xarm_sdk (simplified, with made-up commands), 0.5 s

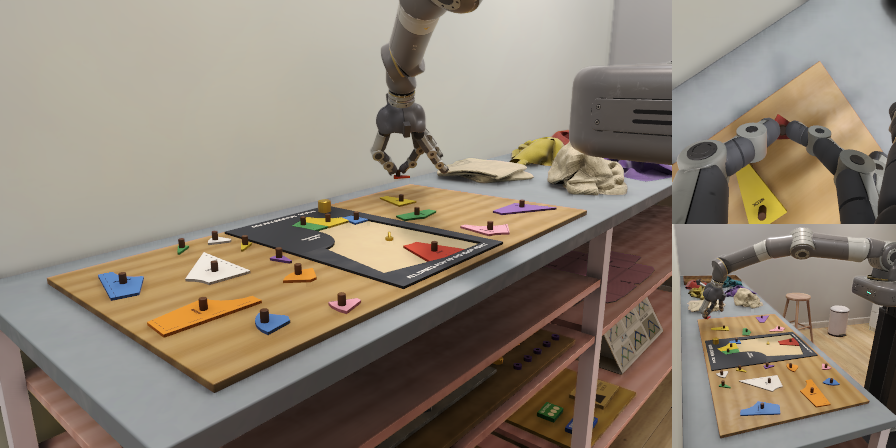R 864 -285 79, 34 -27 -90, -51 -86 7, 5, tips 0 -16 175, 30 108 170, 0 12 177, -30 106 172. Base. Camera -153 670 315, 77 -58 -26, -60 -80 -3
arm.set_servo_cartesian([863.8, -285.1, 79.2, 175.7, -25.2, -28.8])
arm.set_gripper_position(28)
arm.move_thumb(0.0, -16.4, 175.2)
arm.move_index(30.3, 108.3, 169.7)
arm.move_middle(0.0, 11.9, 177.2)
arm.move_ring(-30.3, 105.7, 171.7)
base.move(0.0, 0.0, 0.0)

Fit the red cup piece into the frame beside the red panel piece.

arm.set_servo_cartesian([800.4, -231.8, 106.7, 175.8, -24.8, -2.5])
arm.set_gripper_position(0)
arm.move_thumb(0.0, -8.5, 171.9)
arm.move_index(30.3, 103.0, 172.9)
arm.move_middle(0.0, 0.4, 171.9)
arm.move_ring(-30.3, 109.0, 169.3)
